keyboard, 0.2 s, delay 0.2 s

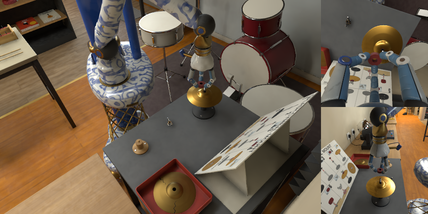R 109 628 717, 0 100 0, 92 0 39, 28, tips 0 -21 147, 19 11 147, -19 11 147. Base. Camera 824, -7 72 69, 100 9 0

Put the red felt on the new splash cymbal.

> d2 f9 w1 x15 thumb 0 -3 1 index 3 3 2 middle -4 2 2
